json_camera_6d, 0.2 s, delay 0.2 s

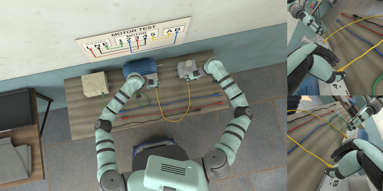R 285 -95 1421, 3 20 98, -99 16 0, 26, tips 13 20 104, 18 59 105, 3 58 105. L 55 -51 1418, 3 20 98, -97 23 -2, 25, tips 14 -20 104, 18 -58 105, 3 -59 105. Base. Camera 1485, -3 -21 -98
{"right": {"position": [0.285, -0.095, 1.421], "rotation": [0.158, 0.967, -0.201, -0.987, 0.161, 0.000], "gripper": 0.026, "thumb": [0.013, 0.020, 0.104], "index": [0.018, 0.059, 0.105], "middle": [0.003, 0.058, 0.105]}, "left": {"position": [0.055, -0.051, 1.418], "rotation": [0.233, 0.952, -0.200, -0.972, 0.233, -0.021], "gripper": 0.025, "thumb": [0.014, -0.020, 0.104], "index": [0.018, -0.058, 0.105], "middle": [0.003, -0.059, 0.105]}, "base": [0.000, 0.000, 0.000]}

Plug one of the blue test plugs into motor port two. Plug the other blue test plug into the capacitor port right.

{"right": {"position": [0.318, -0.083, 1.410], "rotation": [-0.113, 0.973, -0.202, -0.993, -0.105, 0.049], "gripper": 0.026, "thumb": [0.012, 0.019, 0.104], "index": [0.018, 0.059, 0.105], "middle": [0.003, 0.058, 0.105]}, "left": {"position": [0.018, -0.025, 1.406], "rotation": [0.470, 0.861, -0.194, -0.882, 0.466, -0.070], "gripper": 0.026, "thumb": [0.014, -0.019, 0.104], "index": [0.018, -0.059, 0.105], "middle": [0.003, -0.059, 0.105]}, "base": [0.000, 0.000, 0.000]}
